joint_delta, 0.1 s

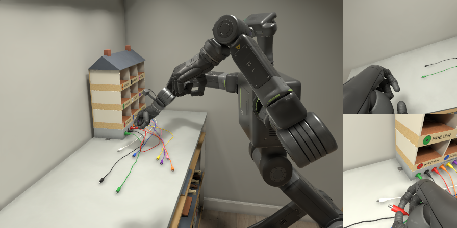R joints 93 49 -98 113 44 -77 139, 551 -190 109, 36 41 -84, 59 -80 -13, 0, tips 18 36 106, 19 56 108, 6 45 62, -10 43 56, -22 42 51. L joints 118 82 -58 116 107 -98 47, 336 327 401, 0 -29 -96, -100 0 0, 10, tips 17 -29 106, 18 -65 108, 6 -43 74, -10 -40 66, -21 -39 59. Torso joints 250. Base. Camera 365 1132 602, 2 -95 -30, -100 -2 -1

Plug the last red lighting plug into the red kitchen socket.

R493549505472518476539501t501514491i503485490m500501498r500501498l500501499 L500500500500500500500501t499500500i500500500m500500500r500500499l500500499 B500500500
